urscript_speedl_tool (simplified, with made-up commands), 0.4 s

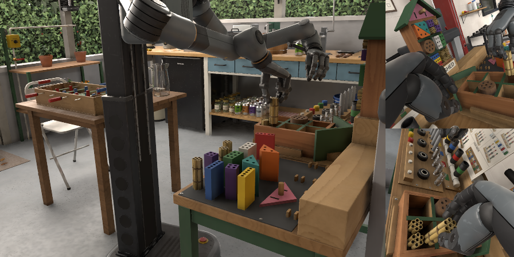R 258 266 1168, 1 100 5, 93 -3 38, 23, tips 17 26 123, 25 65 125, 6 65 124, -13 41 62. L 439 230 1365, -27 85 -46, -19 42 89, 10, tips 17 -34 123, 25 -60 124, 6 -60 125, -14 -60 121. Base. Camera 441, -1 29 96, 100 3 0

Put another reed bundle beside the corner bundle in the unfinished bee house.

right: speedl(in_tool([0.002, 0.000, 0.030, 0.00, 0.00, 0.00]), a=5)
right: rq_move(234)
right: set_thumb([0.000, 0.000, 0.000])
right: set_index([0.000, 0.000, 0.000])
right: set_middle([0.000, 0.000, 0.000])
right: set_ring([0.000, 0.000, 0.000])
left: speedl(in_tool([0.002, 0.001, 0.000, 0.00, 0.00, 0.00]), a=5)
left: rq_move(230)
left: set_thumb([0.000, 0.000, 0.000])
left: set_index([0.000, 0.000, 0.000])
left: set_middle([0.000, 0.000, 0.000])
left: set_ring([0.000, 0.000, 0.000])
set_base([0.000, 0.000, 0.000])
